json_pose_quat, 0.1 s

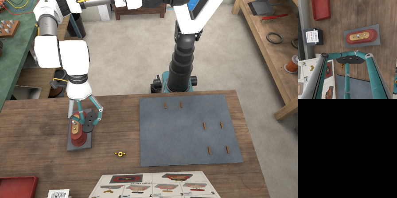R 505 -521 165, 32 -21 -92, -74 55 -38, 21, tips 0 -2 199, 4 3 200, -37 21 199. Base. Camera 800 -266 822, -49 1 -87, 8 100 -3
{"arm": {"position": [0.505, -0.521, 0.165], "rotation": [0.098, -0.444, 0.874, -0.170], "gripper": 0.021, "thumb": [0.000, -0.002, 0.199], "index": [0.004, 0.003, 0.200], "middle": [-0.037, 0.021, 0.199]}, "base": [0.000, 0.000, 0.000]}

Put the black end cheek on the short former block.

{"arm": {"position": [0.494, -0.565, 0.159], "rotation": [0.044, -0.487, 0.867, -0.095], "gripper": 0.022, "thumb": [0.000, 0.015, 0.192], "index": [-0.019, -0.011, 0.187], "middle": [-0.013, 0.007, 0.194]}}
